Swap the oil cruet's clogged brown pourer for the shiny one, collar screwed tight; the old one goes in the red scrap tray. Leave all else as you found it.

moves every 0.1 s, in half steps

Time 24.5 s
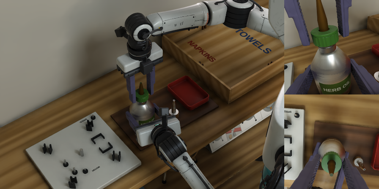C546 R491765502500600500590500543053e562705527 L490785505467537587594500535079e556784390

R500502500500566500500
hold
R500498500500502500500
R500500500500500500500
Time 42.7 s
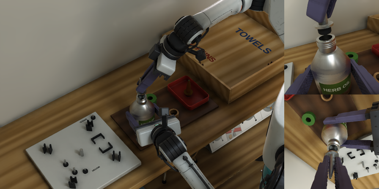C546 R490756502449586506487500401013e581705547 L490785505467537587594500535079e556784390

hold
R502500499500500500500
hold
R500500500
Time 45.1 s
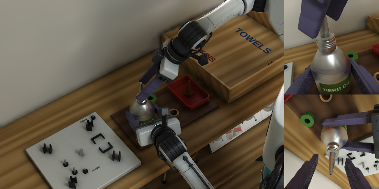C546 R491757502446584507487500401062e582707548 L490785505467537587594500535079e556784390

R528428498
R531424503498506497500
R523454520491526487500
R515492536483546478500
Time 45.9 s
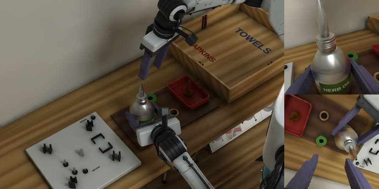C546 R498752515479597509431492428062e578700544 L490785505467537587593500535079e556784390

R504542541477566470500
R504546534479562473500
R500556529486542483500
R498572526493522490500
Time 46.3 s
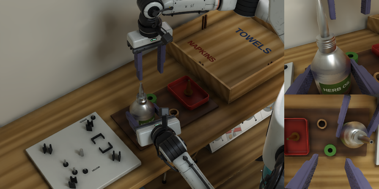C546 R498763522499600500408499460062e572704539 L490785505467537587593500535079e556784390

R498588518
R498592508
R499576503501500502500
R500552500
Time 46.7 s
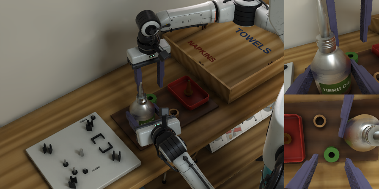C546 R498781524500600500408500462062e571713539 L490785505467537587594500535079e556784390

R500524500
R500506500
hold
hold
R500528500
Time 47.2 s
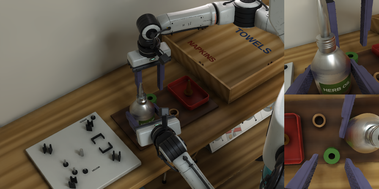C546 R498783524500600500408500462062e572714539 L490785505467537587594500535079e556784390

R500554500
R500560500
R500548500
R500528500
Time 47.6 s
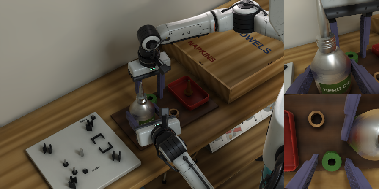C546 R498794524500600500408500462062e572720538 L490785505467537587594500535079e556784390

hold
hold
R498498501500500500460
R498500501500500500460
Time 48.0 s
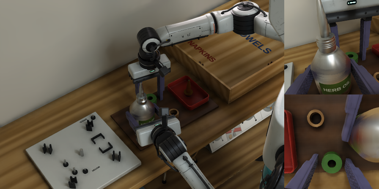C546 R498795524500600500408500462062e572720538 L490785505467537587594500535079e556784390

R500500500500500500460
hold
R500500500500500500460
R500500500500500500490
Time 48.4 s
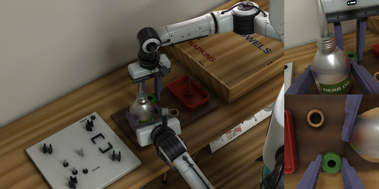C546 R498795524500600500408500462042e572720538 L490785505467537587594500535079e556784390

R500496500500500500490
R500476500500500500490
R500450500500498500500
R500424500500486500500
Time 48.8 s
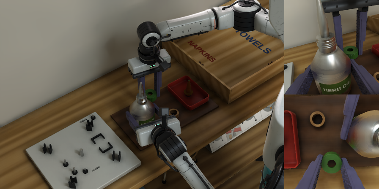C546 R498788524500600500408500460042e572718538 L490785505467537587594500535079e556784390

R500410500500472500500
R500404500500460500500
R502404499499452498500
R502402499501450497500
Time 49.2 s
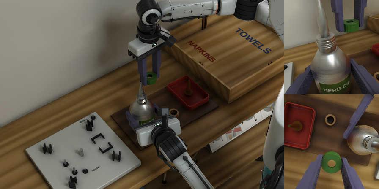C546 R498767524500600500425499433042e572708539 L490785505467537587594500535079e556784390

R499402498502450499500
R496406491500446500500
R494414477500442500500
R485434450500440500500
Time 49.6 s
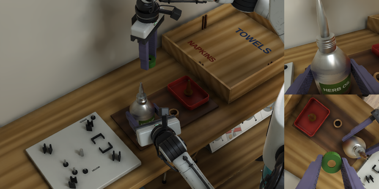C546 R497747520499600500459499409042e570698536 L490785505467537587594500535079e556784390

R477458426502438499500
R472484415502442499500
R474502419500450500500
R483520446498470501500
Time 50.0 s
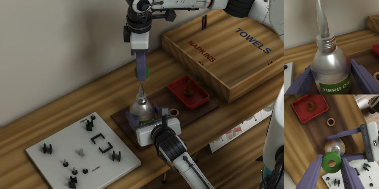C546 R492744503500600500498500400042e562694525 L490785505467537587594500535079e556784390

R492530477
R497524495
R500508500500500500500
hold
R500500500
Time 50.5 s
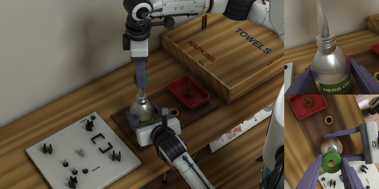C546 R491748502500600500500500400042e561696524 L490785505467537587594500535079e556784390

R500504500
R500522500500496500500
R498542501500492500500
R498558501500490500500
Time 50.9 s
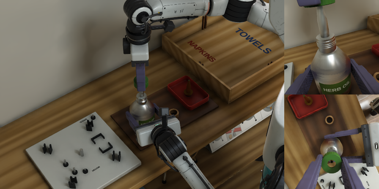C546 R491753502500600500503500400042e561699525 L490785505467537587594500535079e556784390

R500562500500488500500
R499556498
R500542500
R500522500
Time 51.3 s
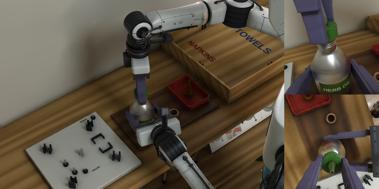C546 R491764502500600500508500400042e561705526 L490785505467537587594500535079e556784390

hold
hold
R498504501500548500500
R498504501500596500500
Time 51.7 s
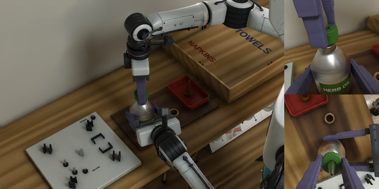C546 R491765502500600500495500400042e561705526 L490785505467537587593500535079e556784390

R500504500500614500500
R500504500500616500500
R500504500500618500500
R500504500500618500500
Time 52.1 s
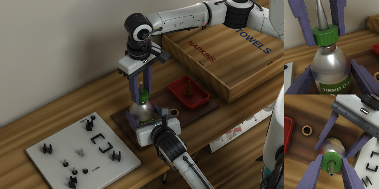C546 R491765502500600500421500439042e562705527 L490785505467537587594500535079e556784390

R500504500500618500500
R500504500500618500500
R500504500500616500500
R500504500500616500500
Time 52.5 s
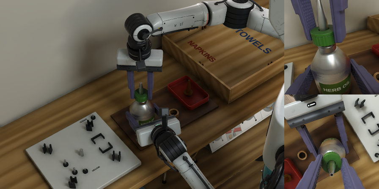C546 R491765502500600500402500521042e562706527 L490785505467537587594500535079e556784390

R500504500500618500500
R500504500500618500500
R500504500500618500500
R498504501500618500500
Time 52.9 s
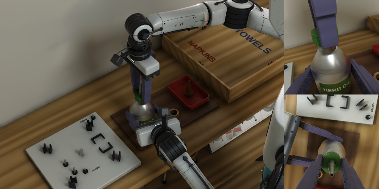C546 R491765502500600500453500588042e562706527 L490785505467537587594500535079e556784390

R498504501500616500500
R498504501500616500500
R500504500500618500500
R498504501500618500500
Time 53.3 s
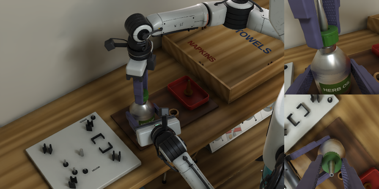C546 R491765502500600500537500593042e562706527 L490785505467537587594500535079e556784390

R498504501500618500500
R498504501500618500500
R500504500500618500500
R500504500500618500500
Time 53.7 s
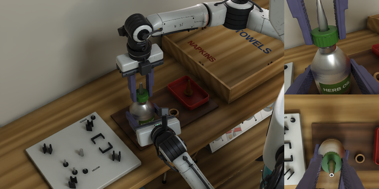C546 R491765502500600500595500531042e561706527 L490785505467537587594500535079e556784390

R498504501500616500500
R498504501500616500500
R501504502500618500500
R501504502500610500500
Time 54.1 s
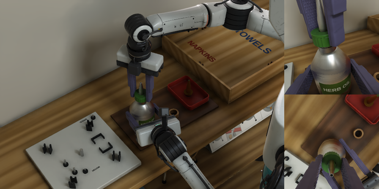C546 R491766502500600500585500447042e562707527 L490785505467537587594500535079e556784390

R500502500500570500500
hold
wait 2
R501502502500502500511
hold
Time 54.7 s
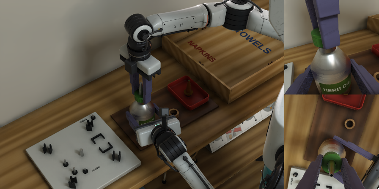C546 R491766502500600500565500424042e561707527 L490785505467537587594500535079e556784390

hold
hold
R498502501
hold
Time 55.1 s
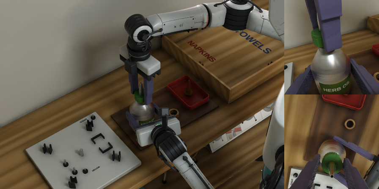C546 R491766502500600500565500424053e561707527 L490785505467537587594500535079e556784390

R500500500500474500500
R500500500500426500500
R500498500500394500500
R500498500500386500500
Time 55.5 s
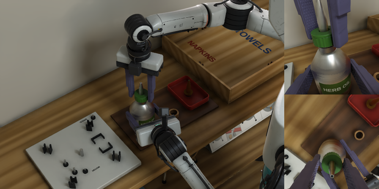C546 R491766502500600500596500472053e561707527 L490785505467537587594500535079e556784390

R500500500500384500500
R500500500500384500500
R500500500500384500500
R500500500500384500500
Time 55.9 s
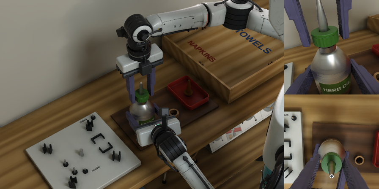C546 R491766502500600500583500555053e561706526 L490785505467537587594500535079e556784390

R500500500500384500500
R500500500500384500500
R500500500500384500500
R500498500498384501500
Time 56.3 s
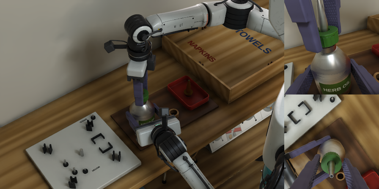C546 R491766502500600500511500599053e561706526 L490785505467537587594500535079e556784390

R500498500498384501500
R500500500500386500500
R500500500500386500500
R500500500500384500500
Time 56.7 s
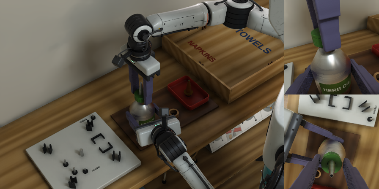C546 R491766502500600500431500573053e562706527 L490785505467537587594500535079e556784390

R500500500500384500500
R500500500500384500500
R500500500500384500500
R500500500500384500500
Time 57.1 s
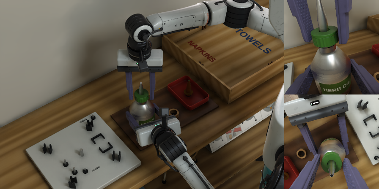C546 R491766502500600500400500493053e562705527 L490785505467537587594500535079e556784390

R500500500500384500500
R500500500502384499500
R500500500502384499500
R500500500500384500500
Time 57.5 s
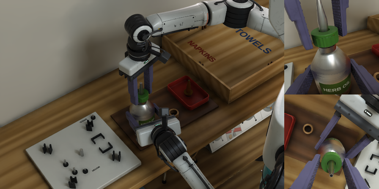C546 R491766502500600500441500419053e562705527 L490785505467537587594500535079e556784390

R501500502500384500500
R501500502500384500500
R500500500500410500500
R500500500500458500500
